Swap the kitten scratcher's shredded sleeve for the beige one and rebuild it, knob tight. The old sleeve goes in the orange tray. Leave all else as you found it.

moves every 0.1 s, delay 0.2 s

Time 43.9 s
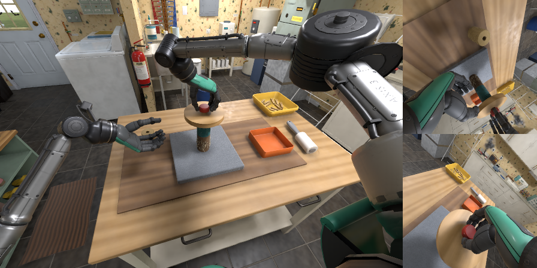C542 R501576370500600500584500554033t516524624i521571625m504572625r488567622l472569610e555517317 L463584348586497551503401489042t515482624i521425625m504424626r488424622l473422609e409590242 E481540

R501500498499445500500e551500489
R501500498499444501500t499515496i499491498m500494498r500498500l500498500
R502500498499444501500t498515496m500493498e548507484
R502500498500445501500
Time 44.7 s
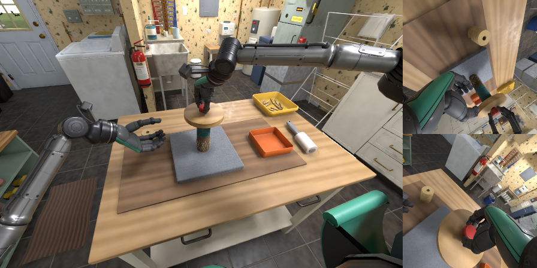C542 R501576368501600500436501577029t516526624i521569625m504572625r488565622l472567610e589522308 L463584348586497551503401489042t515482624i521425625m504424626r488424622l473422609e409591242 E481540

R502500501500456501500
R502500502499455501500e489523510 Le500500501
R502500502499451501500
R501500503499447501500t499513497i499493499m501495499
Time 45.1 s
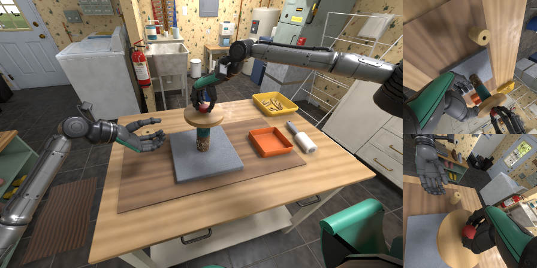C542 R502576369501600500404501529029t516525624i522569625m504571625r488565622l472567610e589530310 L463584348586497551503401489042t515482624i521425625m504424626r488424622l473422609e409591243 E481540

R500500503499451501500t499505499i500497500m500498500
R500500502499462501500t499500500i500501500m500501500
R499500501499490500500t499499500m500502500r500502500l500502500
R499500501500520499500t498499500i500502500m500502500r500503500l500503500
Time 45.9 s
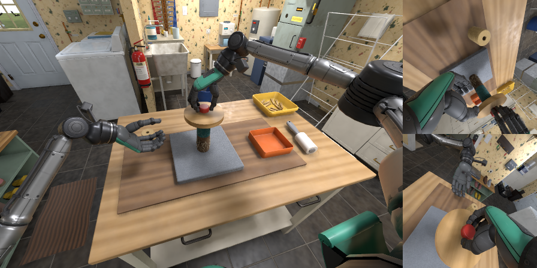C542 R502577369501600500402501520040t516520625i522574626m504576625r488571622l472573610e585533312 L463585348586497551503401489042t515482624i521425625m504424626r488424622l473422609e409591242 E481540

R498500499501547501500e511488491
R498500500501546500500
R499500501500547500500
R499498501500551500500e483486508
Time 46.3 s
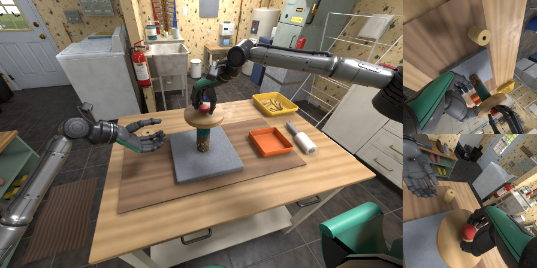C542 R501576368500600500438500578046t515516625i521577626m504578625r488578622l472580610e591528308 L463584348586497551503401489042t515482624i521425625m504424626r488424622l473422609e409591242 E481540

R499499501501554499500
R499499502501556498500
R499499503501556498500e454489517
R499499502500556499500
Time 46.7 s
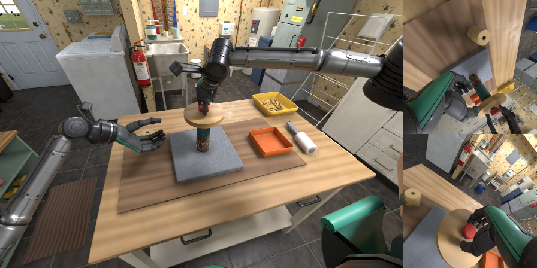C542 R501576369499600500513501599046t515516625i521577626m504578625r488578622l472580610e581523313 L463584348586497551503401489042t515482624i521425625m504424626r488424622l473422609e409590242 E481540

R500499502500556499500t500505500i500496500m500497500r500496500l500498500
R500500501500556498500t500507500i500495500m500491500r500495500l500493500e446497509
R501501500499554498500i500495500m500495500r500494500l500490500e446489503
R501499499500548498500t500505500i500495500m500495500r500494500l500496500e453490499
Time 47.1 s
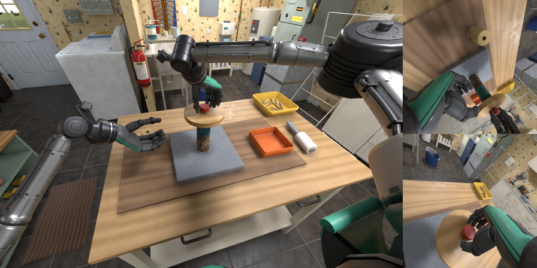C542 R501576370499600500582501557036t515521625i521573626m504572626r488574622l472575610e560521318 L463584348586497551503401489042t515482624i521425625m504424626r488424622l473422609e409591242 E481540

R500498499500534499500t500501500i500499500m500499500r500494500l501496500
R499498500499504500500t501507498i500497499m500498499r500495500l501497500e492496499
R500499499499475500500t501513496i500493498m500496498
R500499498500456500500t501516496i500491498m500494498
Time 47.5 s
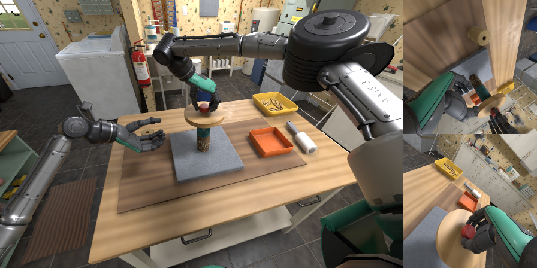C542 R501576370500600500596500526033t515524624i521572626m504572626r488568622l473570610e547518317 L463584348586497551503401489042t515482624i521425625m504424626r488424622l473422609e409590242 E481540

R500499498500448500500e545490494
R500499498499445500500m501494499r500499500l500499500
R501499498499444500500i499491498e552499488
R501500498500444501500
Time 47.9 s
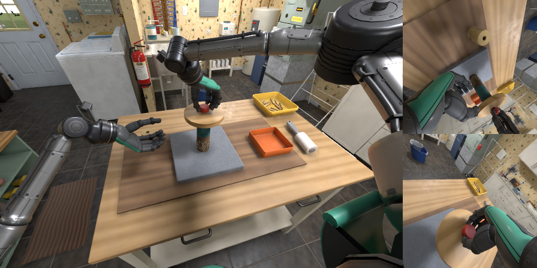C542 R501576369500600500546500589030t516526624i521571625m504571625r488566622l473568610e565514315 L463584348586497551503401489042t515482624i521425625m504424626r488424622l473422609e409590242 E481540

R501500498500444501500e548511485
R501500498499445501500
R501500499499447501500
R502500499499450501500e522514491
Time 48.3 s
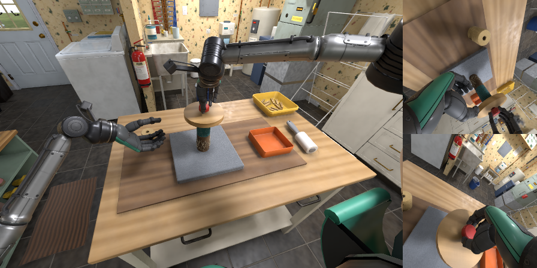C542 R501576369501600500475500597030t516526624i521571625m504571626r488565622l473568610e584518309 L463583348586497551503401489042t515482624i521425625m504424626r488424622l473422609e409590242 E481540

R502500499500454501500
R501500500500455501500
R501500500499455501500t499514496i500491498
R501500501499455501500e488526512 Le501500500
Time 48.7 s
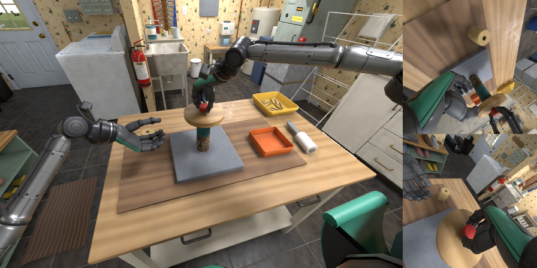C542 R502576368501600500413501550030t516526624i521570625m504571626r488565622l473568610e591524307 L463584348586497551503401489042t515482624i521425625m504424626r488424622l473422609e409590242 E481540

R501500501499451501500
R501500502499448501500t499511498i500494499m500496499
R500499502499452501500t500504500i500498500m500499500
R500499501500461500500t499500500i500501500m500501500r500501500l500501500
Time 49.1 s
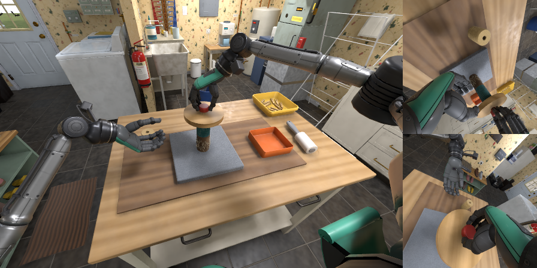C542 R502576369500600500401500488030t516525624i521570625m504571626r488565622l473568610e581533314 L463584348586497551503401489042t515482624i521425625m504424626r488424622l473422609e409591242 E481540

R500500501500477500500t499499500i500502500m500502500r500502500l500502500
Rt499499500i500502500m500503500r500503500l500503500
Rt499499500i500503500m500503500r500503500l500503500
Rt499494500i500505500m500505500r500507500l500507500
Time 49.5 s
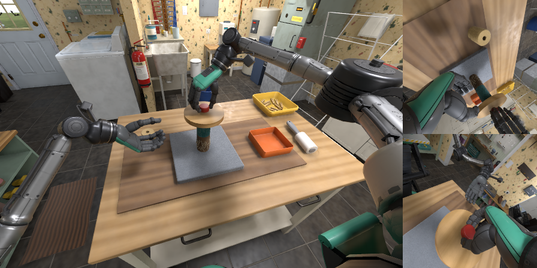C542 R502576369499600500412499453035t517522625i521573625m504573626r488568622l473570610e571534317 L463584348586497551503401489042t515482624i521425625m504424626r488424622l473422609e409591242 E481540

Rt498493500r500510500l500510500
hold
Rt499498500l500504499
R500499499500510499500
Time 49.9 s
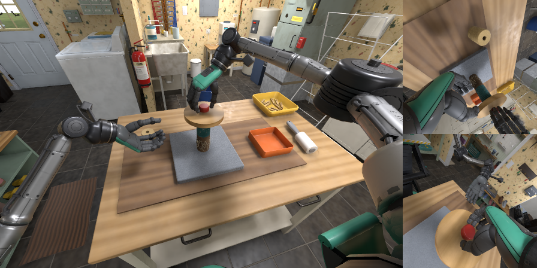C542 R502576369500600500412500453046t515516625i521577625m504578626r488578622l473580610e571534317 L463584348586497551503401489042t515482624i521425625m504424626r488424622l473422609e409591242 E481540

R500499499500525499500e526495491
R500500499501539500500
R500500498501549500500
R500500498500551500500
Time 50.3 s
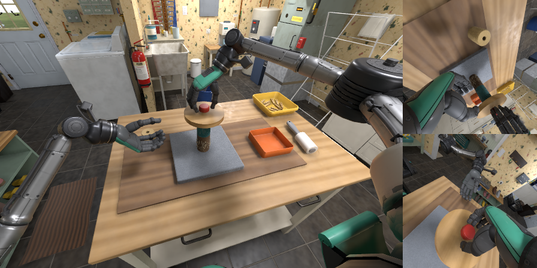C542 R502576369501600500400501494046t515516625i521577625m504578626r488578622l473580609e580533314 L463584348586497551503401489042t515482624i521425625m504424626r488424622l473422609e409591242 E481540

R498499499501548501500e524486485 Le500501500
R497499499501545501500
R498499499501544500500
R499499500501545500500
